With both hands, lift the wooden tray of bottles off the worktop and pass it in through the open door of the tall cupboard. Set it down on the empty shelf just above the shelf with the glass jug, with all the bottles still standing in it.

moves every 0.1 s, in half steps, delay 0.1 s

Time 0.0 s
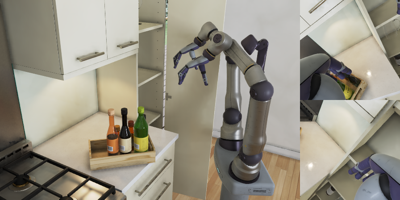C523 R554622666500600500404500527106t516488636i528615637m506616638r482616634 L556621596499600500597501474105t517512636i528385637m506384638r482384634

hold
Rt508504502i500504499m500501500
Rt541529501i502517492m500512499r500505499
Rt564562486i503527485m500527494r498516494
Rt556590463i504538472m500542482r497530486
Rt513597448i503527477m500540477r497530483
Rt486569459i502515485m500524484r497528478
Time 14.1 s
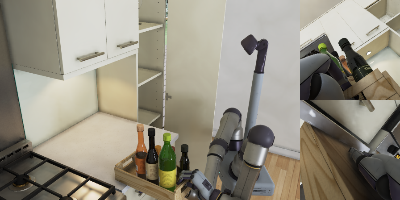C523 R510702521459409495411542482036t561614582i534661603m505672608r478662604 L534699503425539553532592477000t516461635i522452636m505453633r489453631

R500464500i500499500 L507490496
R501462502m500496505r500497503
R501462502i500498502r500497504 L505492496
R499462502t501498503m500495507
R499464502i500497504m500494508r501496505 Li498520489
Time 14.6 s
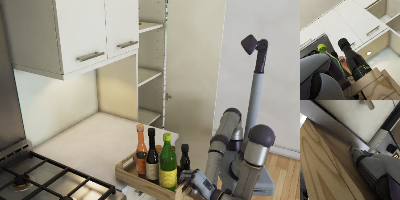C523 R510700521456411494413545481036t561616580i534662601m506674606r477664601 L535699502425540553532592477000t516460635i522451636m506453633r489453631

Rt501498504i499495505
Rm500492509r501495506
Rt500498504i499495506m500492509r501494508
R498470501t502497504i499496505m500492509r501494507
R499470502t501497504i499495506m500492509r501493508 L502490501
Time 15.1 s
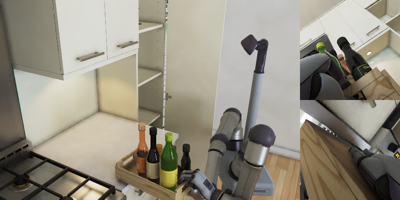C523 R510699521456410495412544481035t562614582i534660603m505672608r477663603 L535698502425540553532592477000t516459635i522451636m505453633r489453631

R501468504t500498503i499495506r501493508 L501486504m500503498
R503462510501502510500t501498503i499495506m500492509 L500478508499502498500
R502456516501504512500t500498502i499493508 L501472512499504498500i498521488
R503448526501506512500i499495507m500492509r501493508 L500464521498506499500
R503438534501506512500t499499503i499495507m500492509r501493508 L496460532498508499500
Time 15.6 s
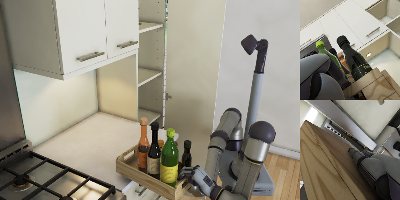C523 R511693524457410495411543485034t562614582i533659605m505670610r478661605 L535693505426540555532592477000t516460635i522451636m505453633r489453631

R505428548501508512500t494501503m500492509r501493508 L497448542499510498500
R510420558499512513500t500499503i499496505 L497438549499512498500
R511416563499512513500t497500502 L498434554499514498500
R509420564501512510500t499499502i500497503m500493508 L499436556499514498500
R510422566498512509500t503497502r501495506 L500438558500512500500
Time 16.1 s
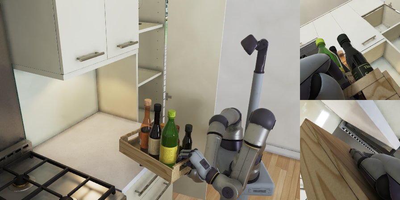C523 R513677540459409497409541496032t558615583i533659606m506669611r478660607 L534678518433540563530592473000t516459635i522451636m505453633r489453631

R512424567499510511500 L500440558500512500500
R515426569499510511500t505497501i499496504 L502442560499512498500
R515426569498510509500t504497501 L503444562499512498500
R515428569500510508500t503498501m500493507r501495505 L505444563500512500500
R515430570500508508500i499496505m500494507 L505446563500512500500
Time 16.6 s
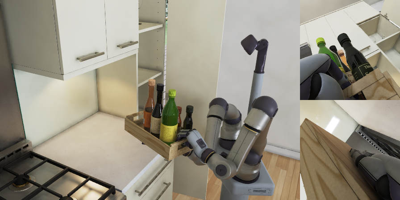C523 R516662559460409502409540506033t558614582i533658606m505669611r478660607 L535663535440539570526592471000t516459635i522451636m506453633r489453630

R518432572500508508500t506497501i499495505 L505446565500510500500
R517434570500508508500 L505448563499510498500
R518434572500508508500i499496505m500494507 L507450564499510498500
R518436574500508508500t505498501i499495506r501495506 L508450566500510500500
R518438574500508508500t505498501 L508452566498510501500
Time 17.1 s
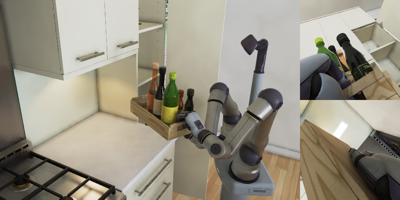C523 R521648580460408506410540515034t561614582i533658606m505670611r478660606 L537650554447539576523592469000t516459635i522451636m506453633r489453630

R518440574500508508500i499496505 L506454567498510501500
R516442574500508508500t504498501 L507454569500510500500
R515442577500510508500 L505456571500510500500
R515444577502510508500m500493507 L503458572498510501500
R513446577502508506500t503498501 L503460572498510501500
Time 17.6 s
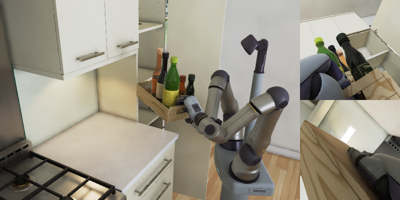C523 R525637601461408510411540523035t563613582i533659606m505670611r478661605 L539638573455538581520592467000t516459635i522451636m505453633r489453630

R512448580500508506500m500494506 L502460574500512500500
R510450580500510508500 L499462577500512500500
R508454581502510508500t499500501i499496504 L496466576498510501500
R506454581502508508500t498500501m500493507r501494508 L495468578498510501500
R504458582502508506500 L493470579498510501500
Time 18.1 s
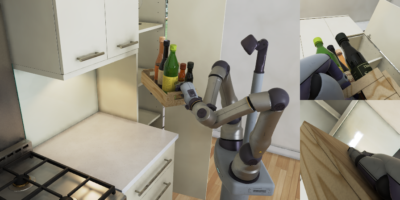C523 R528627624463408514414540532035t563613582i533658606m506670610r478661605 L539629594463538585516593466000t516459635i522451636m506453633r489453630

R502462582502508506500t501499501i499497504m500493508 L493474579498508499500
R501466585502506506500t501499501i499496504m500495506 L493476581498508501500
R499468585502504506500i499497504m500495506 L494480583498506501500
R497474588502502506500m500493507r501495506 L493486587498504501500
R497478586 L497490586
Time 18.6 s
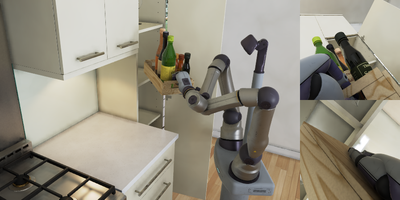C523 R528622648464408516416540538034t562613582i533658606m506670611r478661606 L537624618469538587513592464000t516459635i522451636m505453633r489453630

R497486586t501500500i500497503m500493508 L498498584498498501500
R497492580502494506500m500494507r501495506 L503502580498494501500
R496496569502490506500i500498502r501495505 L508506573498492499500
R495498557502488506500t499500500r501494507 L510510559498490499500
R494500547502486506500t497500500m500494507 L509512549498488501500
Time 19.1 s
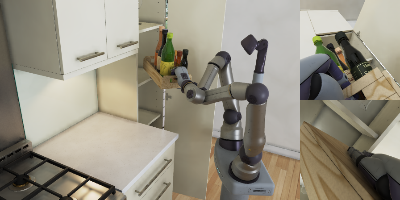C523 R527624668464408514414539534034t564613582i533658606m505670611r478661605 L538626639465539585515592465000t516459635i522451636m506452633r489453631

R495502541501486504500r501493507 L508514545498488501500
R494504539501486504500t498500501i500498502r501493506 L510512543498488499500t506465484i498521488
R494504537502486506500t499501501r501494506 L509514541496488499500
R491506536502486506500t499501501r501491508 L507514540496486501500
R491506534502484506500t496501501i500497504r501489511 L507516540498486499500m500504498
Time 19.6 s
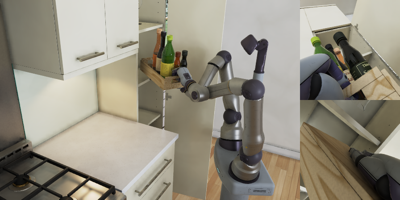C523 R526629679462408510411539523034t561614582i533659605m506671610r478662604 L539631651455539580519592466000t516459635i522451636m506452633r489453631

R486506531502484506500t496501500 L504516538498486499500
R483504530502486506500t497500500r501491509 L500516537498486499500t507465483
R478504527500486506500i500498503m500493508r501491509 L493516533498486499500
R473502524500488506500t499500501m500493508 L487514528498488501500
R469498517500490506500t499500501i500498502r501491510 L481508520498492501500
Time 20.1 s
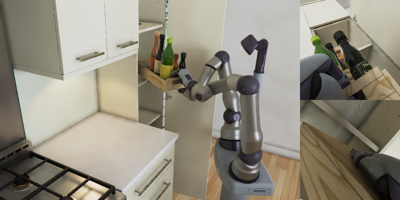C523 R521634687461408505409539512032t556616582i533658606m506670611r478660605 L538636660445539574524592469000t516459635i522451636m506453633r488453631

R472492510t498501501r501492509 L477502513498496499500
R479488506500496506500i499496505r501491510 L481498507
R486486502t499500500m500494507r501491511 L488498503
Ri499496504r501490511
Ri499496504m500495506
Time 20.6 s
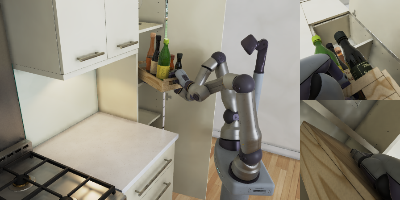C523 R516636688461408504409540509031t554616582i533658607m505669612r478660606 L534637663444540573524592469000t516459635i522451636m506453633r489453631

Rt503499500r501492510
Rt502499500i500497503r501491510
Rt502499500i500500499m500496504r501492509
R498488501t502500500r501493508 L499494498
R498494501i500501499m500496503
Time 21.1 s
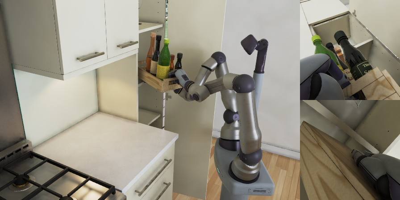C523 R516636688461408504409539509031t554616582i533658606m506670611r478660606 L534637663444540573524592469000t516459635i522451636m506453633r489453631

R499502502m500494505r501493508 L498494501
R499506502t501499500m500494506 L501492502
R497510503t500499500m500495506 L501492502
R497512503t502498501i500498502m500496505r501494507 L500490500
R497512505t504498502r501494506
